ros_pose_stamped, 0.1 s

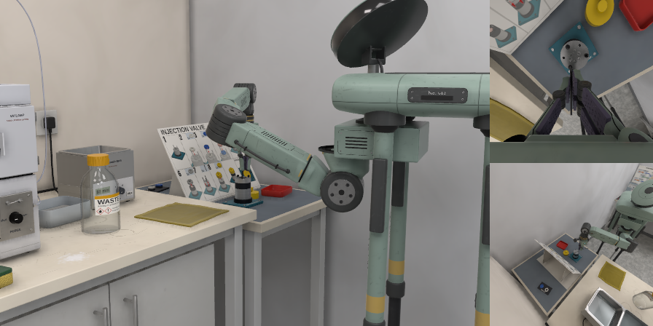R 647 -311 145, 0 1 -100, -76 -65 -1, 3. Base. Camera -141 1464 477, 40 -90 -16, -91 -40 0
pose: {position: {x: 0.6468, y: -0.3105, z: 0.1450}, orientation: {x: -0.909, y: 0.416, z: 0.000, w: 0.004}}
gripper: {position: 0.0028}
base: {forward: 0.0000, left: 0.0000, turn_left: 0.000}

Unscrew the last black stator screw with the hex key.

pose: {position: {x: 0.6428, y: -0.3189, z: 0.1449}, orientation: {x: -0.983, y: 0.184, z: 0.000, w: -0.002}}
gripper: {position: 0.0000}
